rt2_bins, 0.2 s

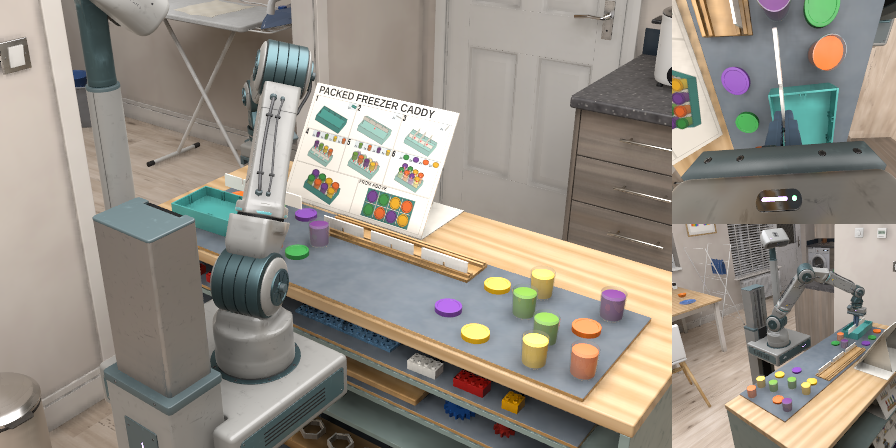R 453 335 110, 0 1 -100, -100 -6 0, 3. Base. Camera -840 -948 910, 69 57 -44, 63 -78 -2

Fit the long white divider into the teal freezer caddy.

0 115 162 125 129 128 129 255 128 128 128
